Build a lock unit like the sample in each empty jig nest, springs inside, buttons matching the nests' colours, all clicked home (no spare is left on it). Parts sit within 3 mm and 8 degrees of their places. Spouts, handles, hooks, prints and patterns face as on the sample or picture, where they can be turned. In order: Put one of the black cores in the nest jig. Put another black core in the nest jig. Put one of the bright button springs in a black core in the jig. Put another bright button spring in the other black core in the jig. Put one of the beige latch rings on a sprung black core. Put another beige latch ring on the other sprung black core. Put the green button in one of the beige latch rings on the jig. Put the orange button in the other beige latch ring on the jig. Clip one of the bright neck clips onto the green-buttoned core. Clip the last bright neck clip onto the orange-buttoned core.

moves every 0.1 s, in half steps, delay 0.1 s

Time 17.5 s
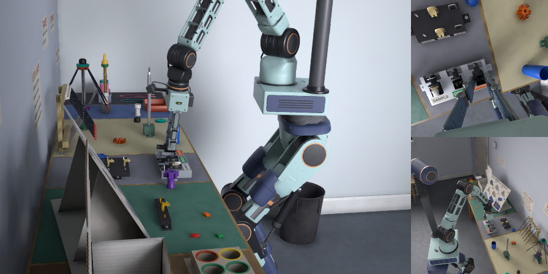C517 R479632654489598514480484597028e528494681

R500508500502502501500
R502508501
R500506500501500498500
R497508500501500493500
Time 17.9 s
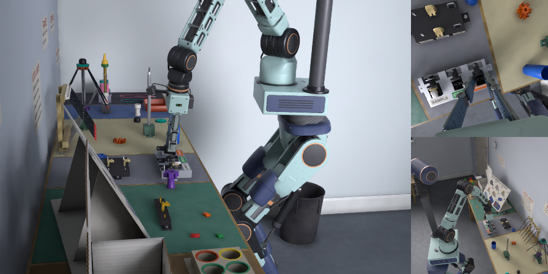C517 R479634654489598515481483597028e527495679

R497510500502500489500
R498510499
R498508499500500497500
R500506500500500497500
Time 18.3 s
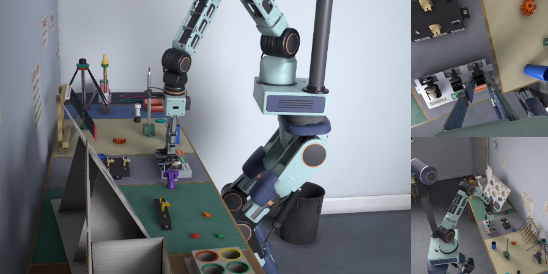C517 R478636654494599516480483597028e524498680

R499506502
hold
R500502500
hold
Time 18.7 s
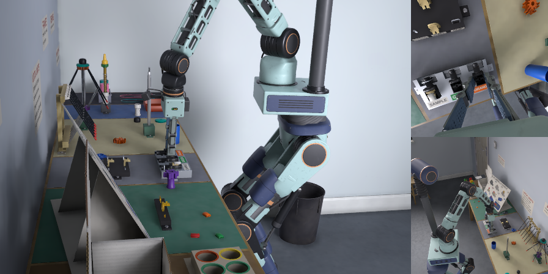C517 R478637654496599516480484597028e522499680

hold
R500500500500500500510
R500500500500500500509
hold
hold
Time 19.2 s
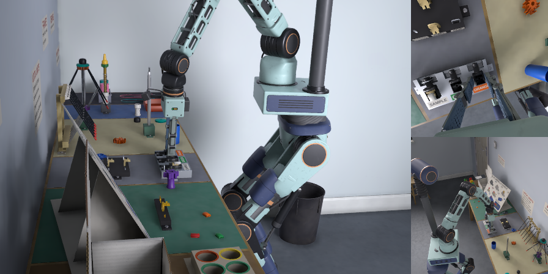C517 R478636654496599516480484597037e522498680

hold
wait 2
R501484498
R496468499
R470466501491500498500
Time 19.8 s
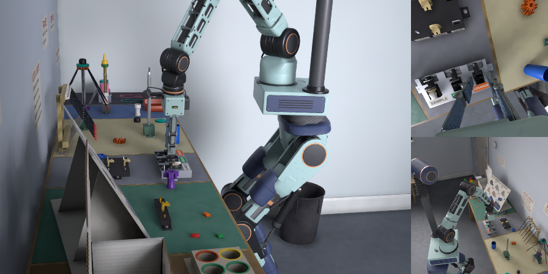C517 R478634654496599516480484597037e523498680

R445472502483500496500
R437482506480502493500
R443490501481502494500
R460504500487500497500
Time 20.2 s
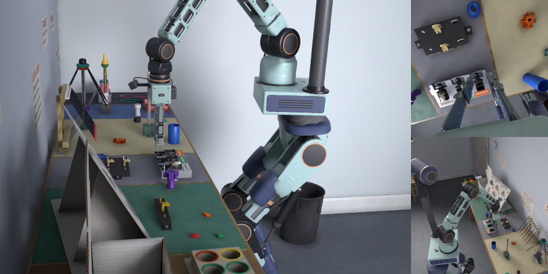C517 R467629655499600504480496598037e518496689

R482516500
R494512500
hold
hold
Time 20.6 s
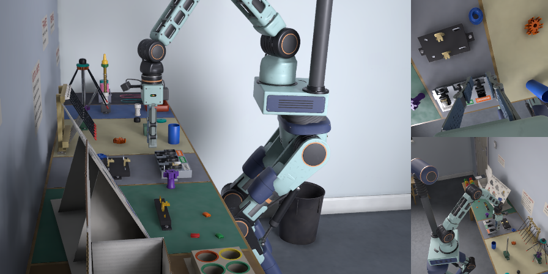C517 R463630655500600500480500598037e513498692

hold
hold
B501504500
B501510500
B502517500
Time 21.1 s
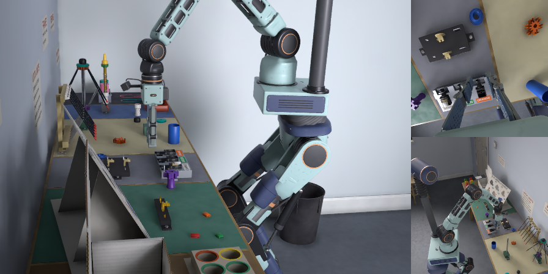C517 R463630654500600500480500598037e513498692

B503522500
B504527500
B505531500
B505533500
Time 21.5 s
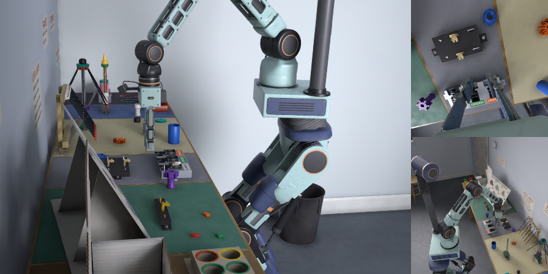C517 R462630643500600500480500598037e512498682

B505533500
B505532500
B504529500
B503525500
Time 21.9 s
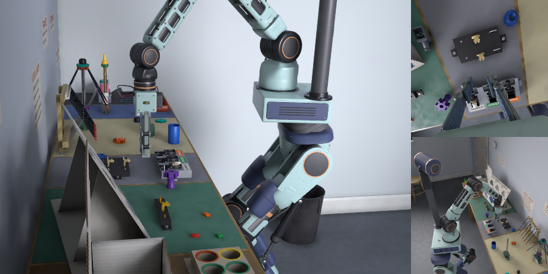C517 R460631629500600500480500598037e510498668

B503520500
B502514500
B501507500
hold
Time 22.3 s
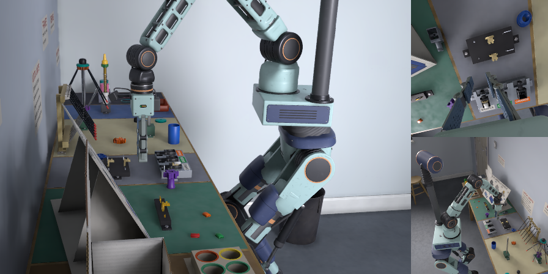C517 R459631621500600500480500598037e509498658

hold
hold
hold
hold
R477500499500500500477
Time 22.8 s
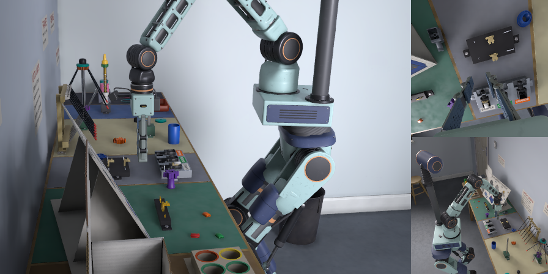C517 R459630621500600500480500598037e509498658

R452502498
R433512498
R432520496
R454526498
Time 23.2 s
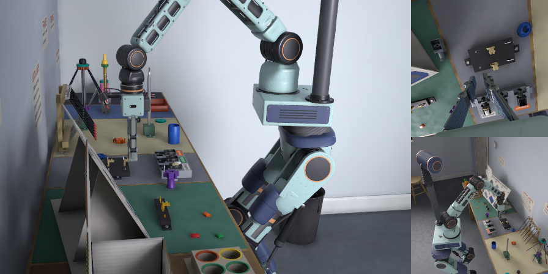C517 R450631620500600500480500598016e504503658

R483528498
R497520500
R500510500499500502500
hold
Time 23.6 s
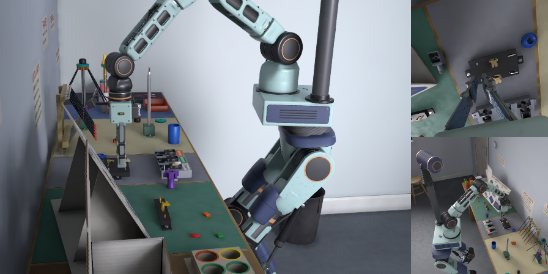C517 R444637620501600500480500598014e500509657

hold
R500500500
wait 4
R500508503
R499516507
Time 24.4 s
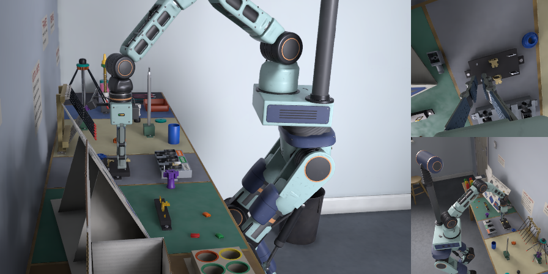C517 R444637620500600500480500598014e500509657

R500514506
R500504503
hold
R500498500500498500486
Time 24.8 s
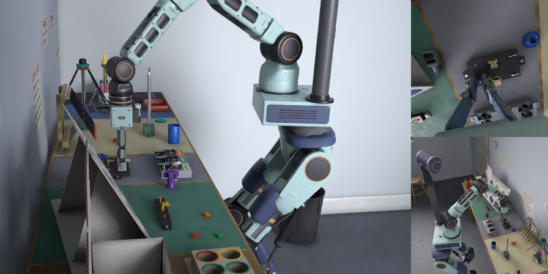C517 R444640621500600500480500598014e499510657

hold
R500500500500500500500
hold
hold
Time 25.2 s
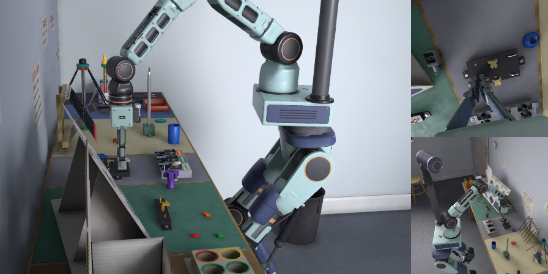C517 R444639621500600500479500598003e499510657

hold
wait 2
R500488500
R504472501
R522454511
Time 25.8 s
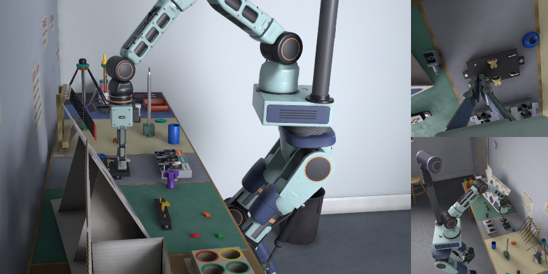C517 R444639621500600500479500598002e499510657

R543448524
R565462535
R581486544
R588500548
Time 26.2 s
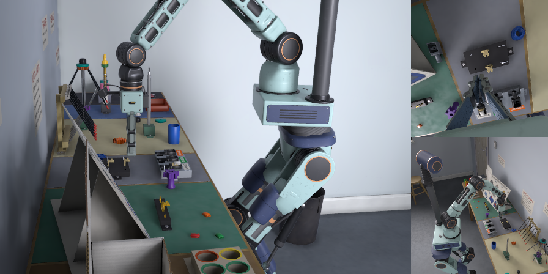C517 R453629626500600499479501598002e507499661

R588500548
R581504544
R571510538
R546518524
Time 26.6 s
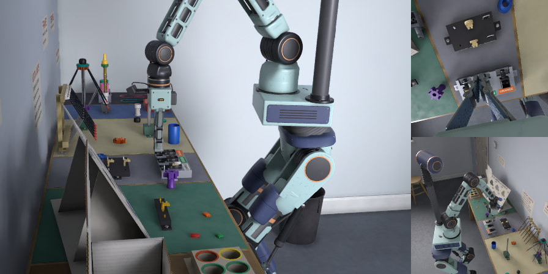C517 R472629636499600499479501598002e516489666

R524522513
R506516505
R502508501
hold
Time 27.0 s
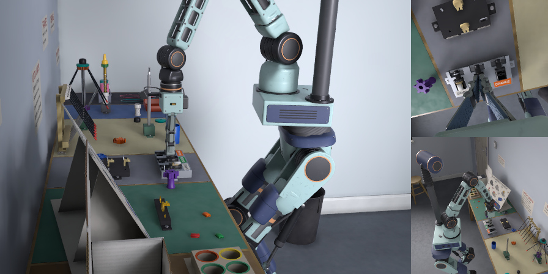C517 R479633639500600500479500598002e517488666

hold
hold
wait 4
R499504502
R499506502
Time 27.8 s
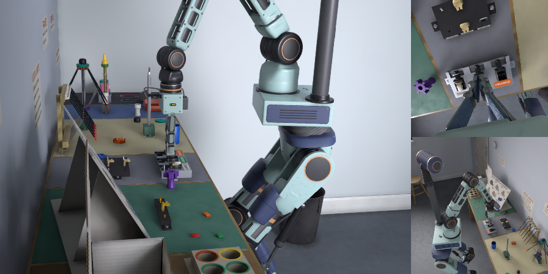C517 R479634639500600500479500598002e517488666

R499506502
R500506500
R500506500
R500504500
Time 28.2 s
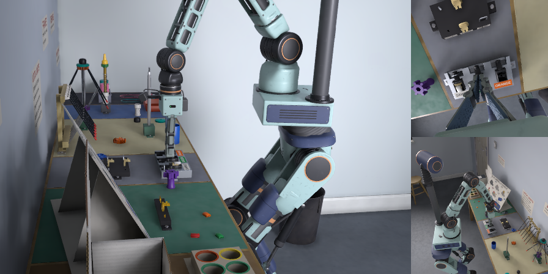C517 R479635639500600500479500598002e516489666

R500502500
hold
hold
R500500500500500500510
R500500500500500500505
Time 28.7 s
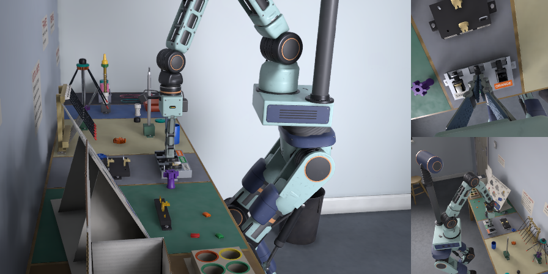C517 R479635639500600500479500598002e515490665

hold
hold
hold
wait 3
R500494500
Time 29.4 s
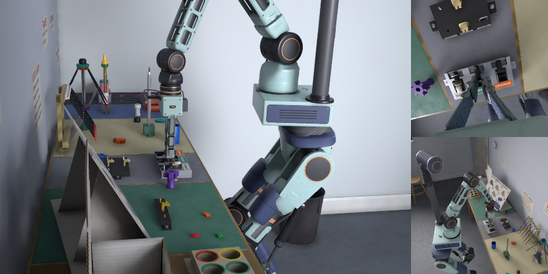C517 R479635639500600500479500598011e516489665

R496486499
R471478485
R441478473500500500504
R421488463
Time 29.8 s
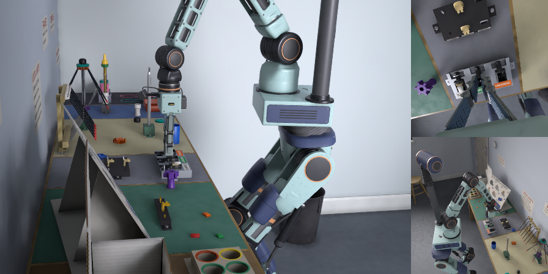C517 R476632638500600500479500598011e516489666

R412496461
R409500458
R408500457
R410502457
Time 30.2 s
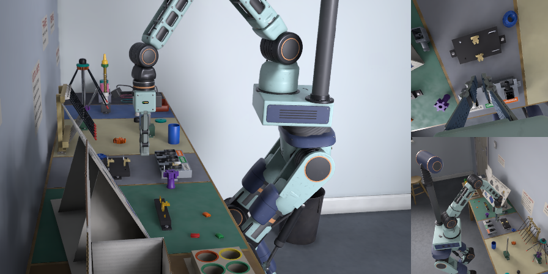C517 R457630630501600500479500598015e508497663

R412502458
R421512463
R431522469
R458526482
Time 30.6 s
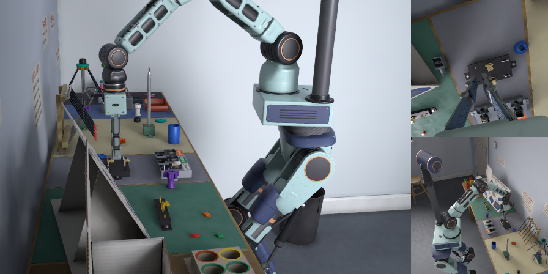C517 R438632621501600500480500598015e498510659

R481526491
R494518498
R500508500
hold
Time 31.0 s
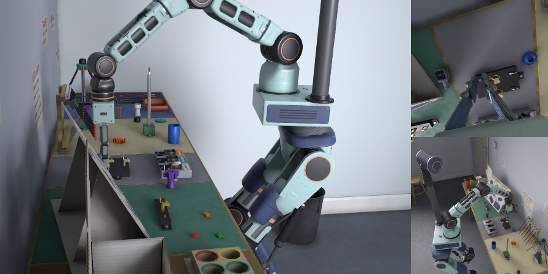C517 R432637619501600500480500598015e495518656

R500500500
hold
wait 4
R500508500
R500516500
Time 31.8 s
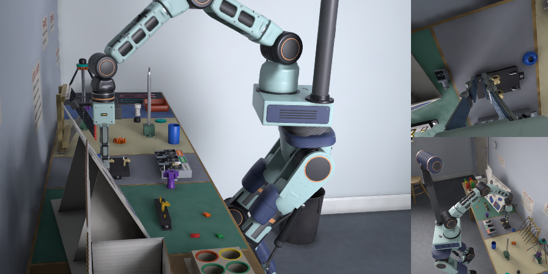C517 R432637619500600500480500598015e495517657

hold
hold
R500500500500500500485
hold
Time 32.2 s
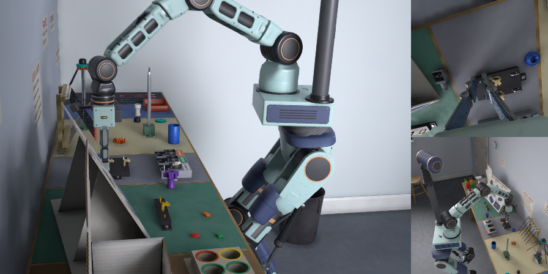C517 R432639619500600500480500598015e494519656

hold
hold
hold
hold
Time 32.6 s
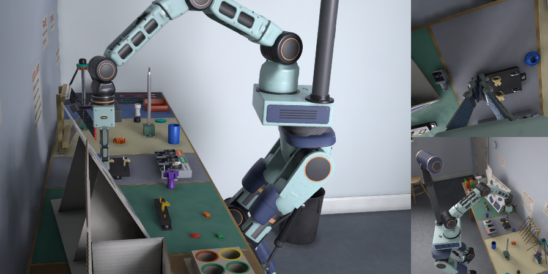C517 R432639619500600500480500598002e494519656

hold
hold
R500488500
R504472501
R522454517
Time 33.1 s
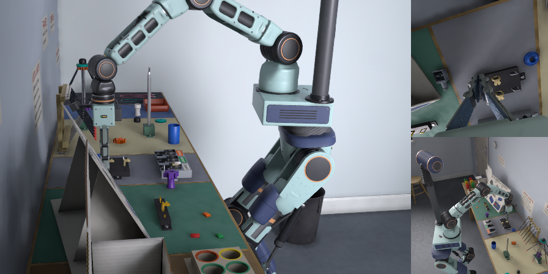C517 R432638619500600500480500598002e494518656

R542446537
R563462555
R577488567
R583500569
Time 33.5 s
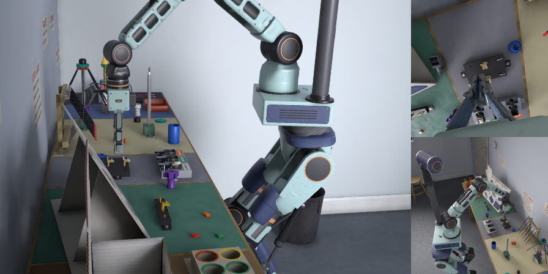C517 R443629628499600499479501598002e501504662

R584500571
R584500571
R583500569
R577504567
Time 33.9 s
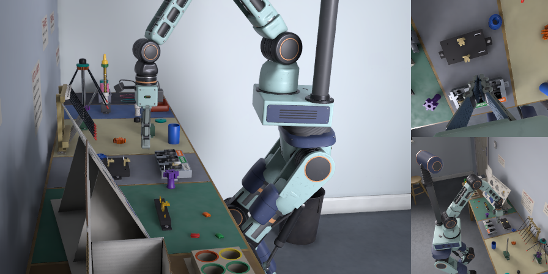C517 R462629643499600499479501598002e510492669

R569510560
R548516539
R525520519
R509518508
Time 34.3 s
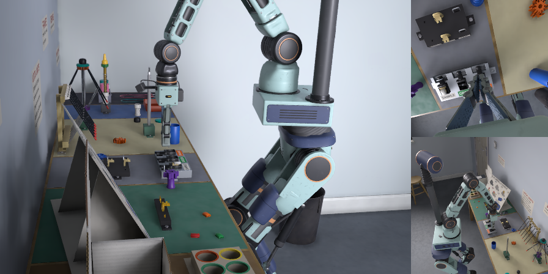C517 R475631654500600499479501598002e516486675

hold
R500502500
hold
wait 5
R500504500
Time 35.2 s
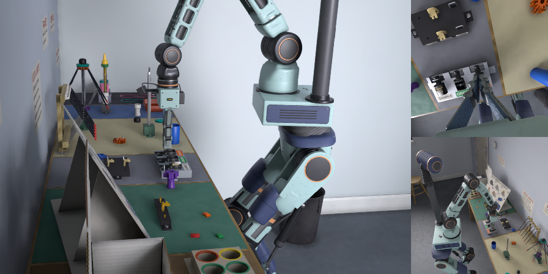C517 R475633655500600500479500598002e515487674

R502508501500502500500
R500508500
R500506500
R500504500
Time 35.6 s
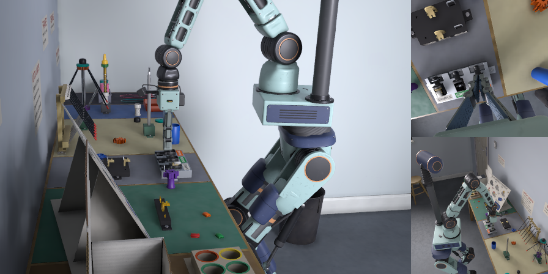C517 R475635655500600500480500598002e514488674

R500504500
R500504500
hold
hold
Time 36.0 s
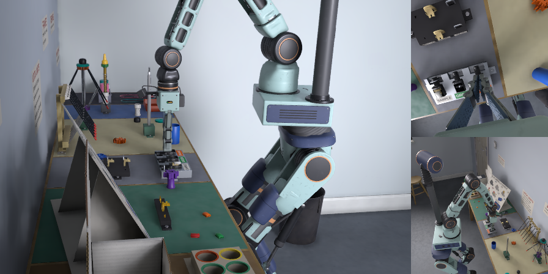C517 R475635655500600500480500598002e513488674

R500500500500500500510
R500500500500500500505
hold
hold
hold
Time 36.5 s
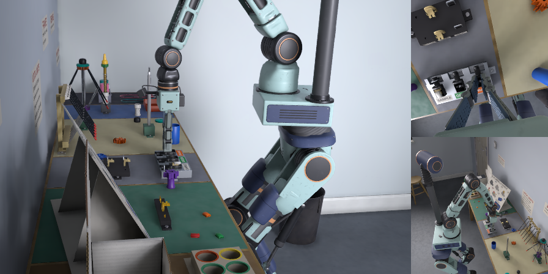C517 R475635655500600500480500598011e514488674

hold
R500494500
R495484496
R474476478500500503500
R447476457499500504516
R428486440499500504500
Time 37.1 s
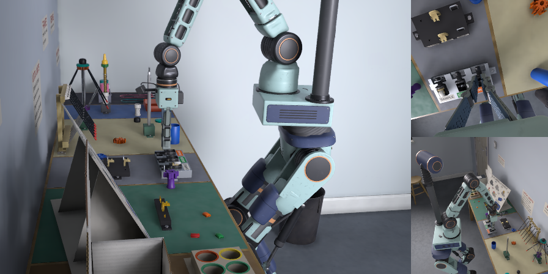C517 R473632653499600500480500598011e515487673

R419496432499500504500
R422502435498498506500
R429506444498498506500
R452512461498500506500
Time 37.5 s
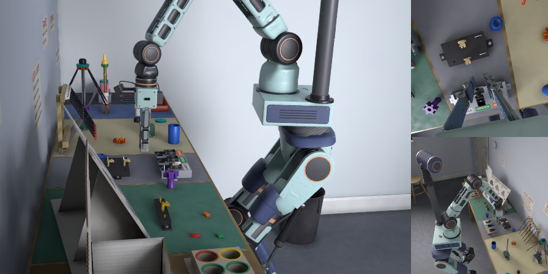C517 R456630639496600499480500598027e510493667

R475520481
R491516492
R497508497
hold
